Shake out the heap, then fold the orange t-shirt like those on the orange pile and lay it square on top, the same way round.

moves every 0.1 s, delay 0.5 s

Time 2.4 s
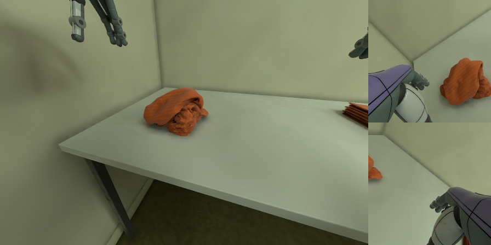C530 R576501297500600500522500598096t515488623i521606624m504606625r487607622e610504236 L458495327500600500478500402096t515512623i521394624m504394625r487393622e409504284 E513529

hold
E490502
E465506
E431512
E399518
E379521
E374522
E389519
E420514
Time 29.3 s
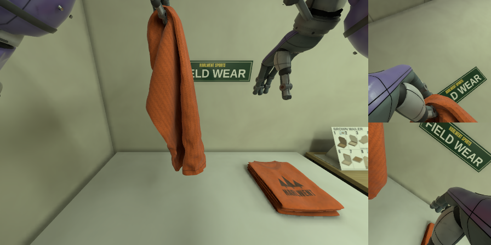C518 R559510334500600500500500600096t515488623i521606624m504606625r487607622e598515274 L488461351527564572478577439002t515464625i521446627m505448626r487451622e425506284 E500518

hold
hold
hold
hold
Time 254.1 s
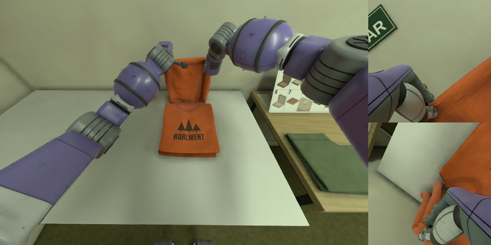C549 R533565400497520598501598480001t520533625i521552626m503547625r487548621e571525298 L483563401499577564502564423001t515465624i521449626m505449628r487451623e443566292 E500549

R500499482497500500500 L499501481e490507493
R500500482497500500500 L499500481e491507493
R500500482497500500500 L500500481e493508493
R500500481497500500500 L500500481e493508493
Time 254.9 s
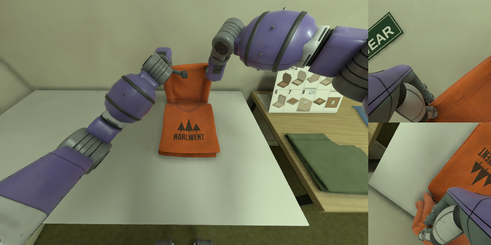C549 R533566385497530595501595470001t520534625i521552626m503547625r487548621e581522294 L483564385499577564502564423001t515465624i521449626m505449628r487451623e435574286 E500549

R500500482497500500500 L499500481
R500500482 L500500481
R500500485498500500500 L500500485
R500499489 L500500489
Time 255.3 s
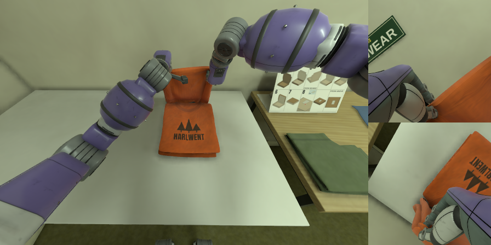C549 R533566377497533594501594467001t520534625i521552626m503547625r487548621e585520292 L483564377499577564502564423001t515465624i521449626m505449628r487451623e433577283 E500549

hold
L500500498
R500500500
hold
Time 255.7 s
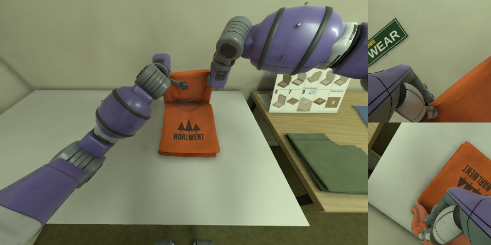C549 R533566370497536593501593464001t520534625i521552626m503547625r487548621e587520291 L483564370499577564502564423001t515465624i521449626m505449628r487451623e431579281 E500549

L500500500
hold
hold
hold
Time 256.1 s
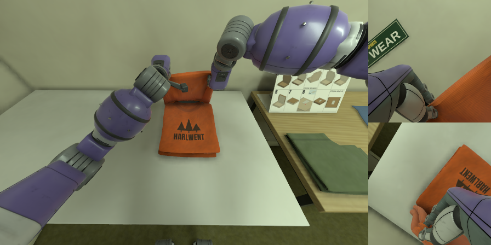C549 R533566368497537593501593463001t520534625i521552626m503547625r487548621e589519290 L483564368499577564502564423001t515465624i521449626m505449628r487451623e430581279 E500549

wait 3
R500500500499500500500
hold
R500500499 L500500499
R500502496 L500502495501499500500
R501504491 L500504491
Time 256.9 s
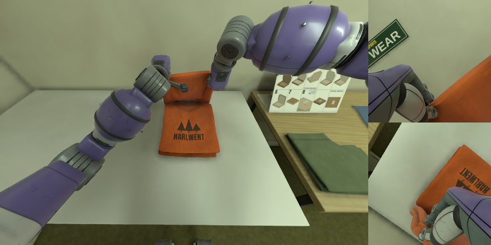C549 R533566368497537593501593463001t520534625i521552626m503547625r487548621e589520290 L483564368499577564502564423001t515465624i521449626m505449628r487451623e430581279 E500549

R501507486498501500500 L500507486501500501500
R501508483e506498496 L500508483e492507489
R500509481498500500500 L500510481501500500500e492508488
R500509481498500500500 L500509481502500500500e493509487
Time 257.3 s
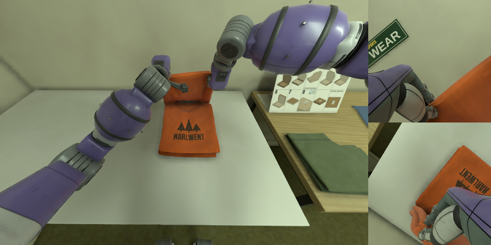C549 R533566368497538593502593462001t520534625i521552626m503547625r487548621e589520290 L483564367498576565502565424001t515465624i521449626m505449628r487451623e431581279 E500549

R501510481497500500500 L501511480e494510486
R501509482 L500510481501500500500
R501511483498500500500 L500512482501500500500
R500513484498500500500 L500514483501500500500
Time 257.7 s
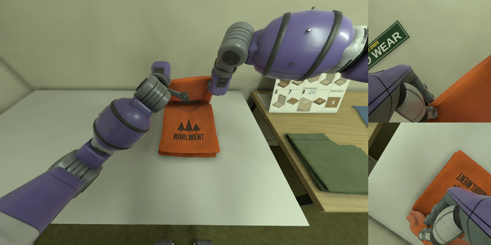C549 R533569361498540592501592460001t520534625i521552626m503547625r487548621e591520288 L483568361498575566502566425001t515465624i521449626m505449628r487451623e428584275 E500549

R500514485498500501500 L500514485502500500500
R500515485498500500500 L500515485
R500514486498500500500 L500515485502499500500
R500514486 L499516485
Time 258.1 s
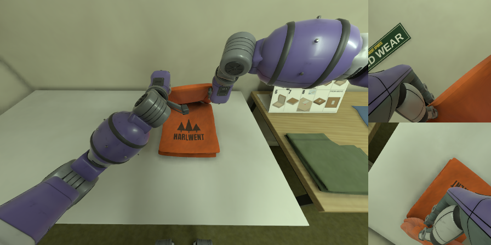C549 R533573354498542591501591458000t520534625i521552626m503547625r487548621e593520287 L483572354498574567502567426001t515465624i521449626m505449628r487451623e426587271 E500549

R500516486498500500500 L499516485501500500500e493506485
R500515487 L500515486501500500500e492505486
R500515486498500500500 L500516486502500500500
R500515486 L500516486
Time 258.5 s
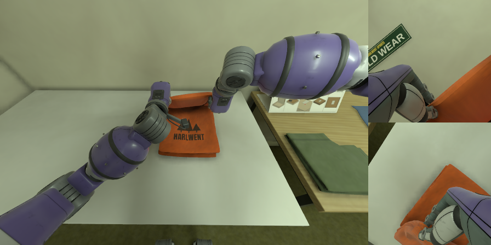C549 R533580348498545589501589455000t520534625i521552626m503547625r487548621e595524286 L483578347498573569502569427001t515465624i521449626m505449628r487451623e424592262 E500549

R500515486 L500516485501500500500
R500515487499500500500 L500517485501500500500
R500516487e502505499 L500517486502500500500
R500516488e500505500 L499517487502500500500
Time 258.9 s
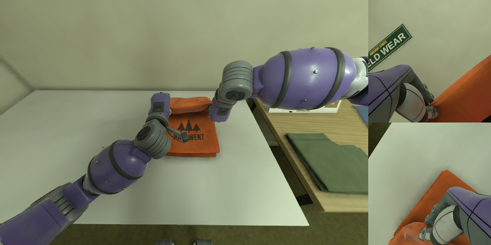C549 R533586342498547588501588453000t520534625i521552626m503547625r487548621e597526285 L483585341498571570502570429001t515465624i521449626m505449628r487451623e422595256 E500549

R500516488499500500500 L499517487502500500500
R500516487 L500517487502500500500
R500516487 L500517487502500500500
R500516488 L500516487e495500487
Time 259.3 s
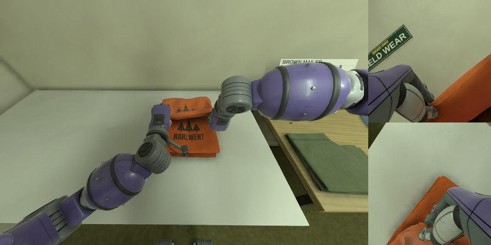C549 R533593336498548588501588452000t520534625i521552626m503547625r487548621e598530285 L483592335498570572502572430001t515465624i521449626m505449628r487451623e420597248 E500549

R500517487499500500500 L500517486501500500500e495500488
R500515488 L499517487502500500500
R500516487498500500500 L500518487
R500515488 L500516488501500500500
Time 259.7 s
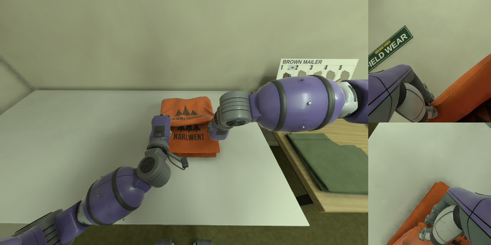C549 R533599331498548587501587452000t520534625i521552626m503547625r487548621e598533284 L483599330498568574502574432001t515465624i521449626m505449628r487451623e419599241 E500549

R500513491 L500514490501500500500
R500509493 L500510492
hold
R500501499
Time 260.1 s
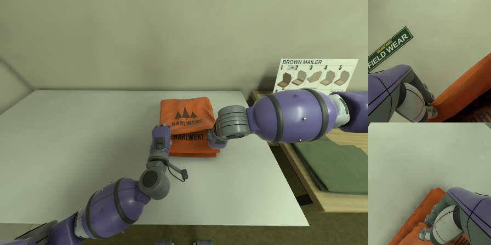C549 R533606326498550587501587450000t520534625i521552626m503547625r487548621e598537284 L483606324498566575502575434001t515465624i521449626m505449628r487451623e417599236 E500549

L499500500
R500500500499500500500
hold
hold
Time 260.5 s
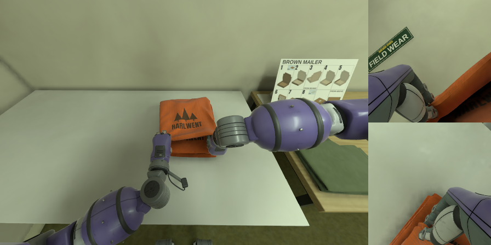C549 R533610323498550586501586450000t520534625i521552626m503547625r487548621e598540284 L483610321498565576502576435001t515465624i521449626m505449628r487451623e417600233 E500549

hold
hold
hold
hold
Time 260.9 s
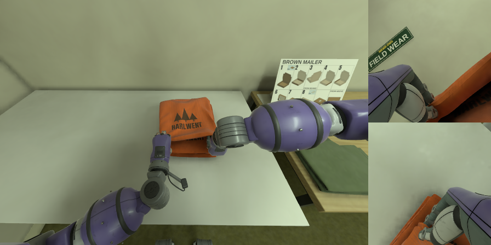C549 R533610323498551586502586449000t520534625i521552626m503547625r487548621e598539284 L483610321498565576502576435001t515465624i521449626m505449628r487451623e417600233 E500549

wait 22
R500500498500501500500
R501501496
R501501494501502500500 L501501499501501500500
R501501492e500500500 L501501498501502500500
R500501491500502500500 L500502498501502500500
R500501490500502500500 L500501498501502500500
R501502490500503501500 L501502497500502500500
R501502490 L501501496500503500500
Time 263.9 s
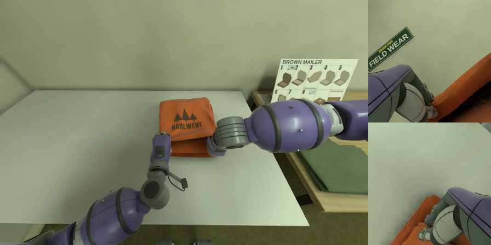C549 R534610321499550586501586450000t520534625i521552626m503547625r487548621e598540283 L483610321498565576501576435001t515465624i521449626m505449628r487451623e417600233 E500549

R500502491500502500500 L500502496
R499502491500502500500 L499502495501502500500
R499502491500502500500 L500502495500502500500
R500502491500502500500 L500501495500502500500
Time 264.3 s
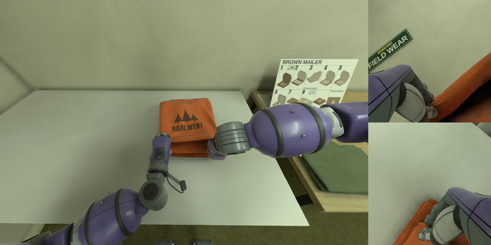C549 R534611318502550587499587450000t520534625i521552626m503547625r487548621e598541283 L483611320501564576499576436001t515465624i521449626m505449628r487451623e415599232 E500549

R500501492 L500501496
R500501494500501500500 L500501497500501500500
L500501498
hold
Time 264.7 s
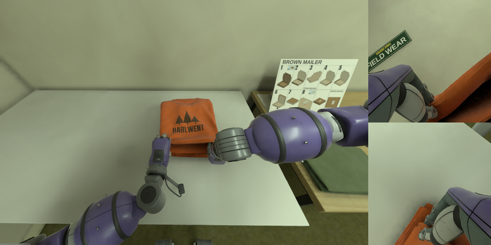C549 R534612314504550587497587450000t520534625i521552626m503547625r487548621e598543283 L484612318503564577497577436001t515465624i521449626m505449628r487451623e413598231 E500549

hold
hold
hold
hold
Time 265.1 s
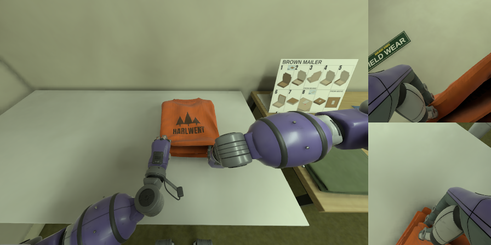C549 R534612311505550587496587450000t520534625i521552626m503547625r487548621e597544283 L484612317504564576496577436001t515465624i521449626m505449628r487451623e412598230 E500549

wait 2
R500501498 L500501499
R501502496 L501503497
R501502495 L501505496
R501502495 L501505497
R501503495e499499501 L501504497
R502503496500500499500 L501504497
hold
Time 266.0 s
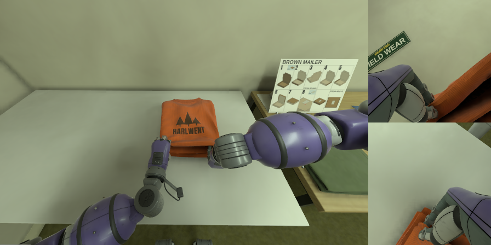C549 R534613311505550587497587450000t520534625i521552626m503547625r487548621e597544283 L484613316504564576496577436001t515465624i521449626m505449628r487451623e412598230 E500549

hold
L500501500500501500500
hold
hold
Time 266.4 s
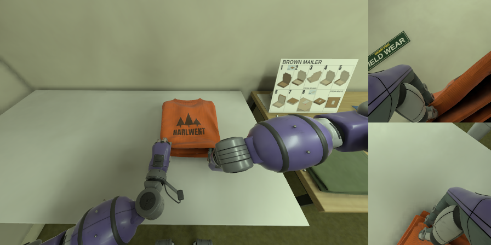C549 R534614309506550587497587450000t520534625i521552626m503547625r487548621e597544283 L484614315504564576496577436001t515465624i521449626m505449628r487451623e413598229 E500549

R500499499 L500500499
Rt500537482i498480490m502493495r500503501 L500499499t504465483i497521490m500512492r500498500
R500499499t497515493i500500498m500509499r500509501 Lt502486494i499502497m499496496r500489500
R500499499500500501500t495493499i500516501m500520501r499520501 L500499500500499499500t500508500i499483500m500485498r499481500
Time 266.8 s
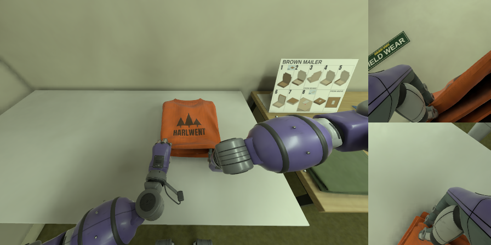C549 R534614309506550587497587450000t520534625i521552626m503547625r487548621e597544283 L484615315505564577496577436001t515465624i521449626m505449628r487451623e412598229 E500549

R500498499t495486499i499519499m500524501r500522501 L500498500t500515500i499481500m501484499r500480499
Rt496481500i499518498m501518499r501514499 L501498499t500519501i499480499m502482500r501486499e499499503
R500499499t499489501i500509499m501508499r501508499 Lt500511500i500490499m501490500r501492499
Rt500496501i500502500m500501499 Lt500507500i500497499m501496499r501497500
R500500500499500500500t501501500 Lt500505500m500501500
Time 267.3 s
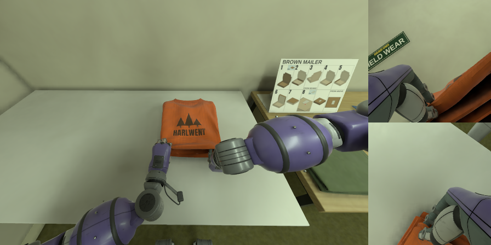C549 R534614309506550587497587450004t519536624i522556626m504553625r487553622e597544283 L484614314505564576496577436004t515464624i521446626m502445626r487445623e413598228 E500549

Li500501500m500501500
Rt500501500
Lt500503501
hold
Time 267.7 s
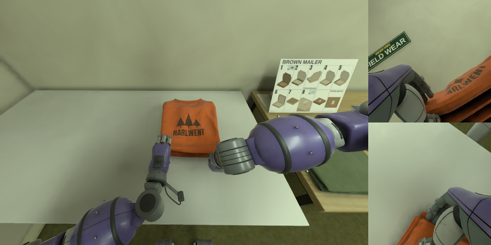C549 R534613308505550587497587450040t514520624i521574625m504574625r488572622e598544283 L484614314505564577497577436037t515478624i521426625m504426625r487427622e412598229 E500549

Lt500502501
hold
hold
hold
Lt500501500
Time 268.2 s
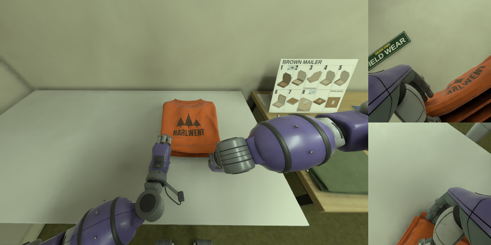C549 R534613308505551586497586450037t515521624i521573625m504573625r487573622e598544283 L484614314505564577497577436038t515480624i521427625m504428625r488427622e412598229 E500549

hold
hold
Lt500501501
hold
hold
Lt500501500
hold
Lt500501500
hold
Lt500501500
hold
hold
hold
Lt500500499
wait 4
R501500496499500500500 L499499496
R501500491497500500500 L499498490499500500500
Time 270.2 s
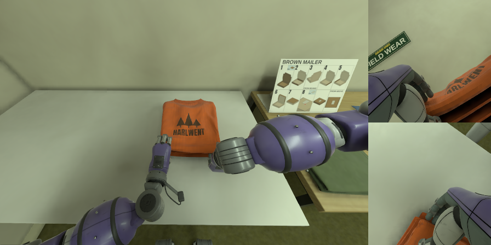C549 R534613308505551586497586450037t515521624i521573625m504573625r487573622e598544283 L484614314505564577497577436037t515479624i521427625m504428625r488427622e412598229 E500549

R502499486494500500500 L499498483498500501500
R504498483492500500500 L498497480497500501500
R508498484492500500500 L496495479497500500500
R511498486492500501500 L495494481497500500500
R516497491 L494494487497500500500
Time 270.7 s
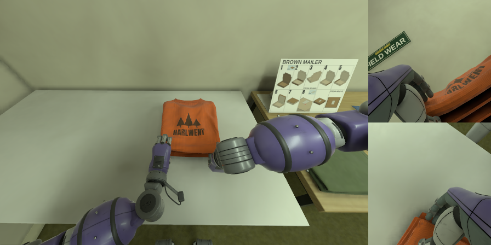C549 R534613307505551586497586449037t515521624i521573625m504573625r487573622e598544283 L484614313505564576497577436037t515479624i521427625m504428625r488427622e412597228 E500549

R520497496497500500500 L493493494497500500500
R522497499e519490481 L493493498
R523497501498500500500e519489479 L493493498498500500500
R523497501e519491477 L493493498498500501500
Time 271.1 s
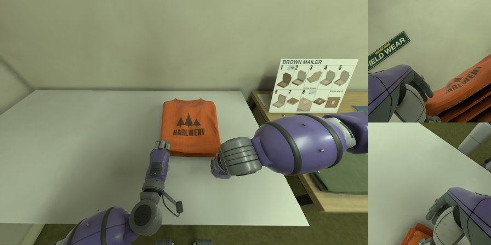C549 R537613300505560580497580440037t515521624i521573625m504573625r487573622e602542280 L483612305505567574496574433037t515479624i521427625m504428625r488427622e409596223 E500549

R523497501 L493492498498500501500
R519497500499500500500 L494493499499500500500
R514498500 L495496499499500500500
L497498500
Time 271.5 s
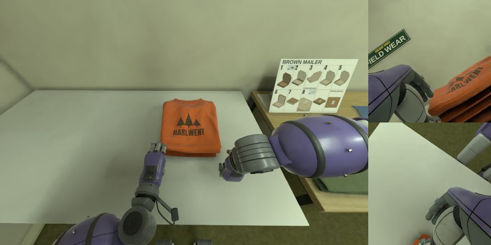C549 R545612299504564577496577436037t515521624i521573625m504573625r487573622e610538272 L480610302505570571496572430037t515479624i521427625m504428625r488427622e406594222 E500549

hold
R500500501
hold
hold
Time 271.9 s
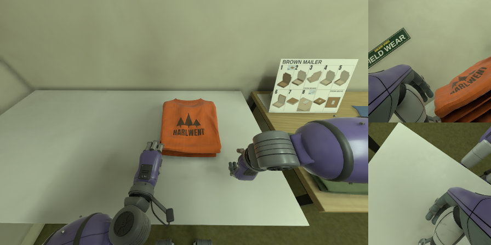C549 R553610299504565576496576435037t515521624i521573625m504573625r487573622e616536263 L477607301504572570495570428037t515479624i521427625m504428625r488427622e403591222 E500549

Le504503490
Le511507477
Le516509468
Le519508467
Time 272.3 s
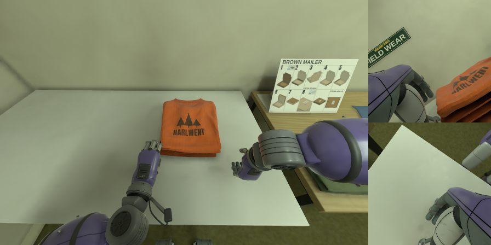C549 R555610299504565576496576435037t515521624i521573625m504573625r487573622e616536262 L477606301504572569495569428037t515479624i521427625m504428625r488427622e403591222 E500549

Le521507467
Le524506468
R501499500t500496500i500504500m500504500r500504500 L498500500t500505500i500495500m500495500r500495500e520504473
R504496502t500490500i500510500m500510500r500510500 L493499501500501500500t500511500i500490500m500489500r500489500e504498486
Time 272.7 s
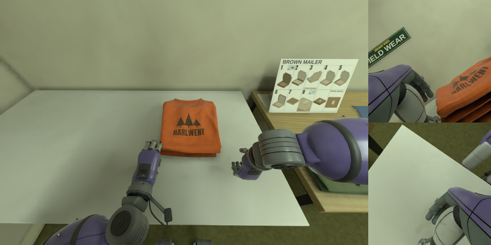C549 R555610299504565576496576435037t515521624i521573625m504573625r487573622e616536262 L477606301504572569495569428037t515479624i521427625m504428625r488427622e407594214 E500549

R508492505t500485500i500514500m500515500r500514500 L487498503500503500500t500515500i500485500m500484500r500485500e486491498
R511487509501501500500t500483500i500517500m500517500r500517500 L480497506500505500500t500517500i500483500m500483500r500483500
R514484512502501500500t500482500i500516500m500517500r500517500 L474497507499506500500t500518500i500482500m500482500r500483500
R515483512502500499500t500482499i500514500m500517500r500514500 L473497507499506499500t500518499i500486500m500482500r500482499
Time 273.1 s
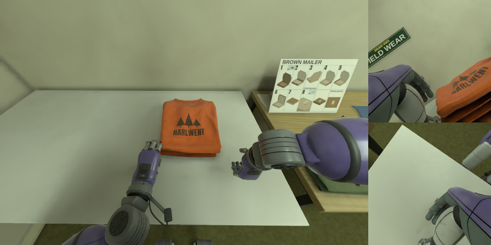C549 R555610299504565576496576435037t515521624i521573625m504573625r487573622e616536262 L477606301504572569495569428037t515479624i521427625m504427625r488427622e416596202 E500549

R515483512502500499500t500486498i500510499m500513500r500513500 L472496507499506499500t500513499i500491500
R514483512502500500500i500508499m500508500 L472496507499506500500i500494499
R513483512502500500500 L473495508499505501500r500498500e470469508
R512483512503500500500 L473495509500505501500e473468508
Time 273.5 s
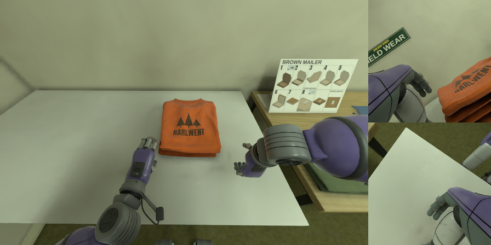C549 R558606302505565576496576436071t515504625i521590626m504590625r487591622e619534257 L471606303508572569491569428073t515496624i521409625m504409625r488409622e406590203 E500549

R510483513503500499500 L474495509500506500500
R509483513503500499500 L474494510499506500500
R508483513503500500500 L474494510499506500500
R508483514504501500500 L474493510499506501500
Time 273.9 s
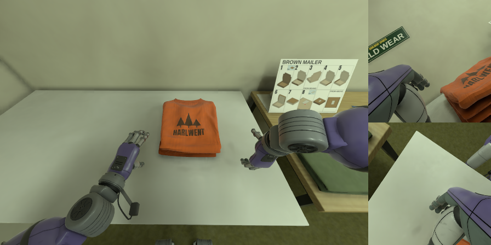C549 R564599307505563578496578438096t515488623i521604625m504606625r487606622e622531251 L459604306514573566485568428096t515512623i521395625m504394625r488394621e392577206 E500549

R507483513504501500500 L475494510499506501500
R507483513504500500500 L474493510499506500500
R507483513503500500500 L473494510499506500500
R507483514503500499500 L474494510499506501500
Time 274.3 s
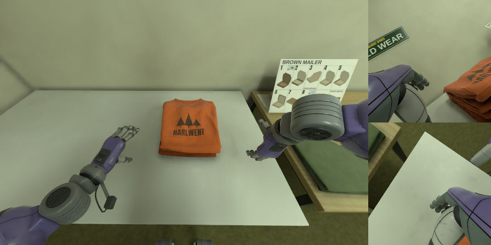C549 R569592312505559580497581441096t515488623i521606624m504606625r487606622e623529249 L449602310520574564479567429096t515512623i521394624m504394625r488393621e384565208 E500549

R507483514503500499500 L474494511500506501500
R507483513503500500500 L474493511500506500500
R508483513504500500500 L473493510499506500500
R508483513504500500500 L473493510499507501500
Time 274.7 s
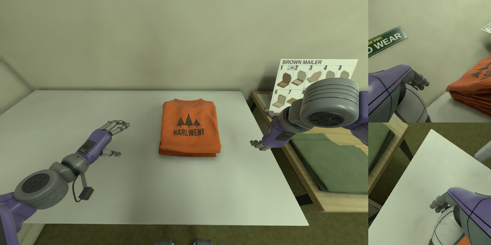C549 R572585318505555583496584445096t515487623i521606624m504606625r487606622e623528247 L438599314525575561472566430096t515512623i521394624m504394625r488393621e381559206 E500549

R506484513503500500500 L476494510499506501500e500505507
R505487510502500500500e499494501 L480495509499505500500e500505507
R504491507502500499500 L487497505e500502506
R502495503 L494498503500501500500e499499503
